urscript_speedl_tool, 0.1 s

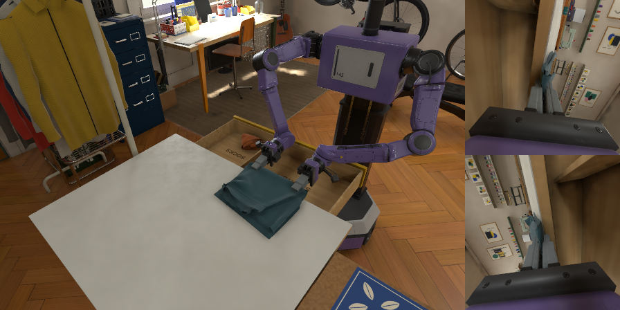R 56 759 906, -66 17 -73, 11 98 13, 9. L 197 759 775, -66 17 -73, -12 -98 -13, 9. Base. Camera 1567, -3 60 80, 100 5 0

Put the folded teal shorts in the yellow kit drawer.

speedl(in_tool([-0.006, -0.036, -0.011, -0.21, 0.04, 0.03]), a=5) # right
rq_move(244) # right
speedl(in_tool([0.010, 0.037, -0.010, 0.22, -0.01, -0.02]), a=5) # left
rq_move(243) # left
set_base([0.000, 0.000, 0.00])
